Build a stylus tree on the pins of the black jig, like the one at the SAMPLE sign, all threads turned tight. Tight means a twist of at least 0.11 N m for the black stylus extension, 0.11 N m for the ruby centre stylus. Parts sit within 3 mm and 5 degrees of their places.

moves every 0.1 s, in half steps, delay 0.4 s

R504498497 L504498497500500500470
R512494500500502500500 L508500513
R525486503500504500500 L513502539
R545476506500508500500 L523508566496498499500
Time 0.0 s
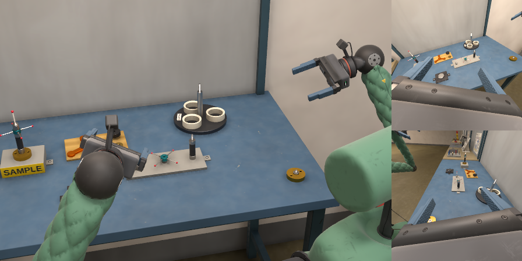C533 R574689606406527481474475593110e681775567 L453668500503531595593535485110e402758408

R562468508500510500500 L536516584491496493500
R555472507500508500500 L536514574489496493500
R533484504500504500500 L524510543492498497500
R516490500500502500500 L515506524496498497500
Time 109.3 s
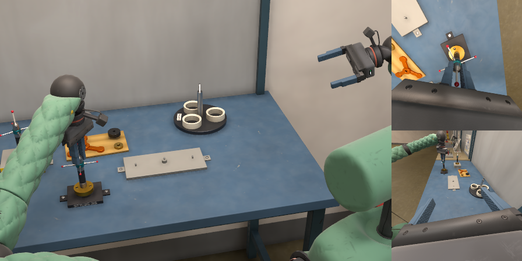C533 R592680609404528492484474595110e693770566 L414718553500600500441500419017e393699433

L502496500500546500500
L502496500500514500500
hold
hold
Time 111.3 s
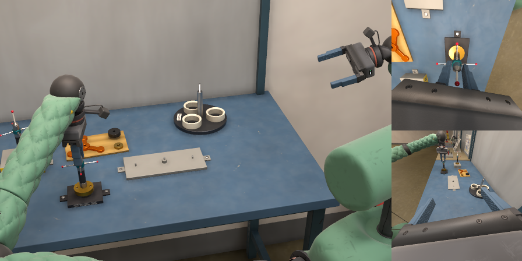C533 R592680609404528492484474595110e693770566 L414718553501600500521500402026e393698433

L502496500500398500500
L502496500500398500500e501498510
L504496497500400500500
L504496497500396500500
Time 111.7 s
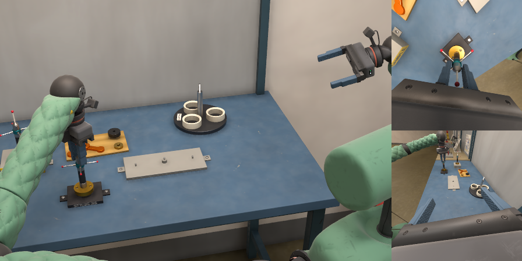C533 R592680609404528492484474595110e693770565 L414718553500600500584500445026e393698433

L502496500500398500500
L502496500500398502500e502496512
L502496498500400502500
L504496497500398500500
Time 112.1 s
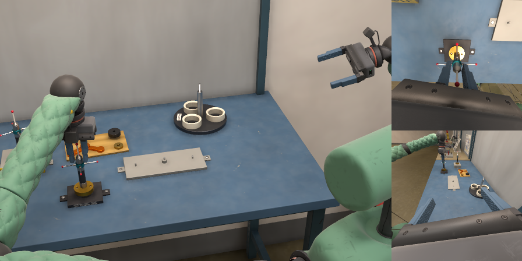C533 R592680609404528492484474595110e693770566 L414718553500600500598500519026e393697433

L504496499500398500500e502496512
L502496500500398500500
L502496498500398500500
L502498498500400500500
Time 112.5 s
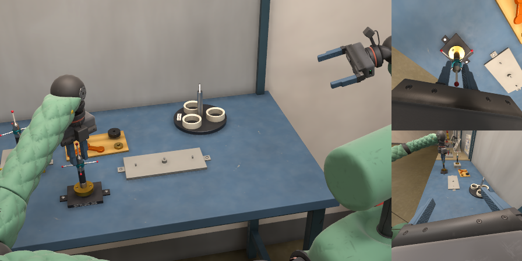C533 R592680609404528492484474595110e693770566 L414718553500600500556500583026e393697432

L502496500500408500500e502496512
L504496499500422500500
L504494497500454500500
hold
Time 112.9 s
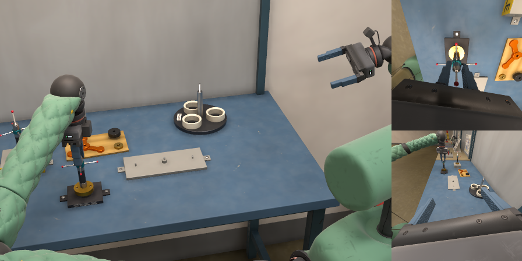C533 R592680609404528492484474595110e693770565 L414718553500600500482500598026e393696432

L502496498500498500500
hold
L502496500500500500474
hold
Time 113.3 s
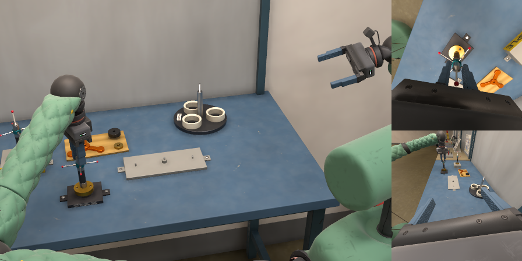C533 R592680609404528492484474595110e693770565 L414718553500600500440500580026e393696432

hold
hold
L504496497500506502500
L504496497500532500500
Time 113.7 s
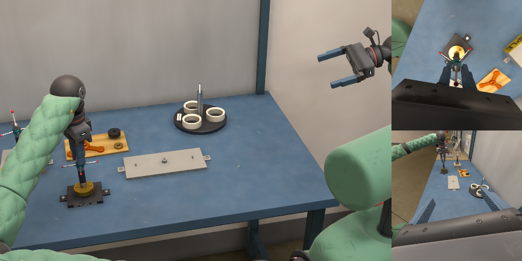C533 R592680609404528492484474595110e693770565 L414718553500600500440500580017e393696432

L504496497500564500500
L502496500500586500500e502500514
L502496500500598500500
L502496500500602500500
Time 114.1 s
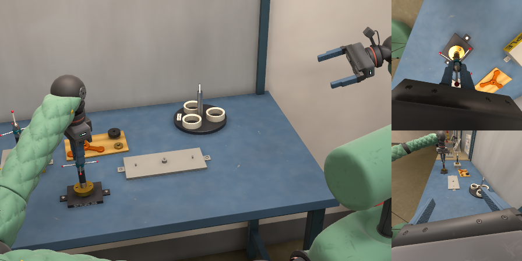C533 R592680609404528492484474595110e693770565 L414718553500600500448500586017e393696432

L504496497500604502500
L504496497500602502500e502500512
L502496498500602500500
L502496500500600500500
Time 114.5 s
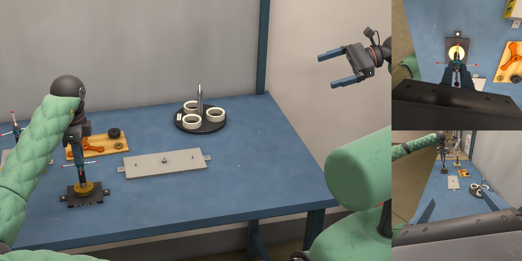C533 R592680609404528492484474595110e693770566 L414718553500600500516500599017e393696433

L502496500500602500500
L502496500500604500500e502500514
L504496497502604500500
L504496497502602500500
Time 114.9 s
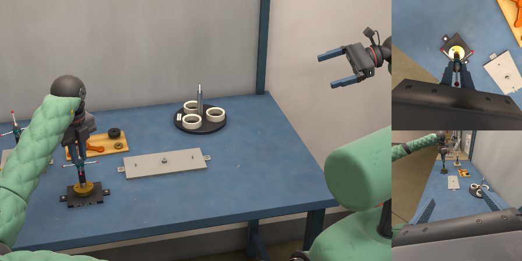C533 R592680609404528492484474595110e693770566 L414718553500600500580500560017e393697433

L502496500500602500500
L502496500500600500500e502498514
L504496499502600500500
L504496497502602500500
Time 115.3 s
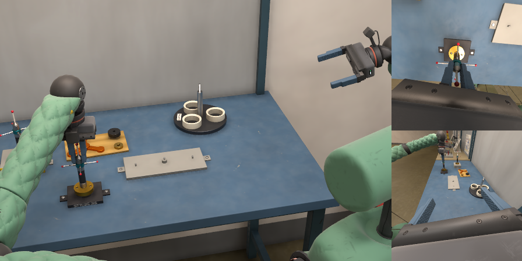C533 R592680609404528492484474595110e693770566 L414718553500600500599500486017e393698433

L502496498500604500500
L502496498500602500500
L502496500500600502500e502498514
L502496500500602502500
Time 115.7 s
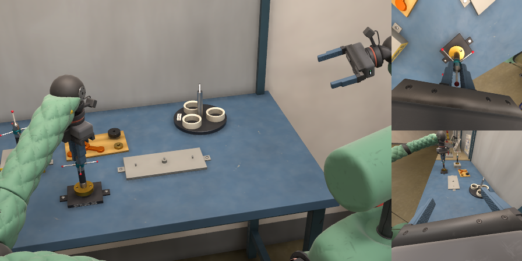C533 R592680609404528492484474595110e693770566 L414719553501600500561500421017e393698433

L502496498500602500500
L502496498500594500500
L504496497500584500500
L504496499500572500500e502496514
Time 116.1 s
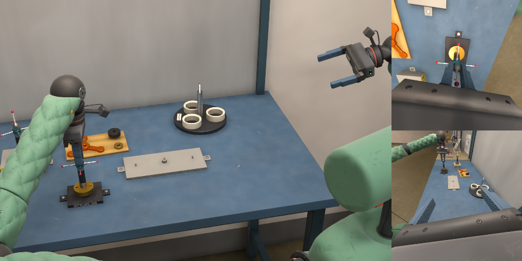C533 R592680609404528492484474595110e693770566 L414719553500600500489500401017e393698433

L504496499500558500500
L502496500500548500500
L502496498500538500500
L502496498500522500500
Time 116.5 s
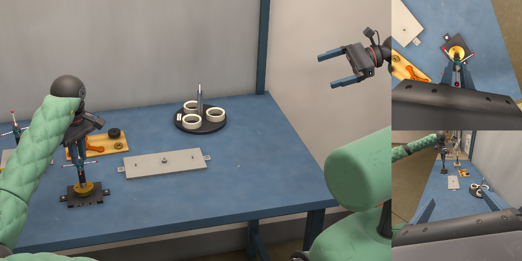C533 R592680609404528492484474595110e693770566 L414719553500600499432500427018e393699433

hold
hold
L504496499500500500540
L504496499500500500540
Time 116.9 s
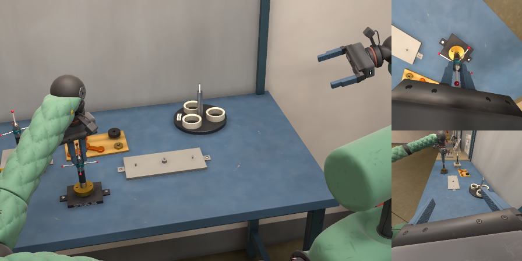C533 R592680609404528492484474595110e693770566 L414719553500600499415500448017e393699433

L504496499500500500540
L502496498500500502520
hold
hold
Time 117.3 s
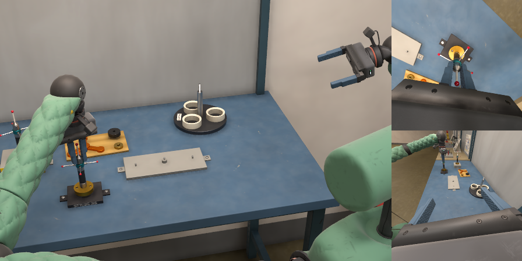C533 R592680609404528492484474595110e693770566 L414719553500600499414500448040e393699434

L504494499
L504476499500498500500
L502454498500494500500
L502442498502482500500
L502438498502470500500
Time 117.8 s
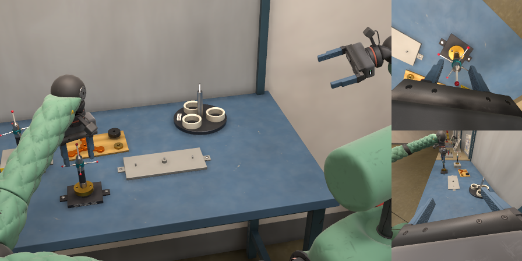C533 R592680609404528492484474595110e693770566 L414719553500600499414499448060e393699434

L502436498500464500500
L501438496502464502500
L501446490509466507500
L497452480516468512500e500484482
